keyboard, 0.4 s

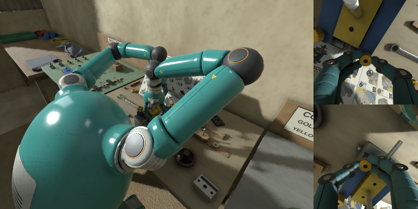R -4 493 548, 0 100 -1, -99 0 15, 14, tips 0 -19 145, 12 11 146, -12 14 147. L 15 493 716, 0 100 -1, -95 0 32, 15, tips 0 18 146, 12 -14 147, -12 -14 147. Base. Camera 1453, 1 61 79, 100 -2 0

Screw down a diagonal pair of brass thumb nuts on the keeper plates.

R> z7 thumb 0 -19 6 index 0 13 4 middle 0 18 6 L> z7 thumb 0 21 7 index 0 -17 5 middle 0 -16 5
